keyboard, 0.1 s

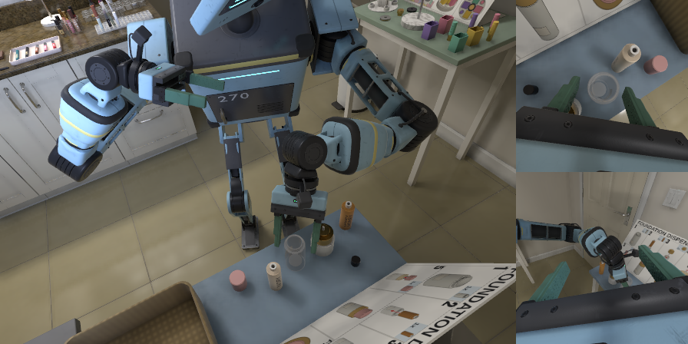R -132 349 539, 95 21 -22, -14 -33 -93, 110. L 15 626 354, -14 84 -53, -97 0 26, 68. Base. Camera 708, -8 74 67, 99 11 0

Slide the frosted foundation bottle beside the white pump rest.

-
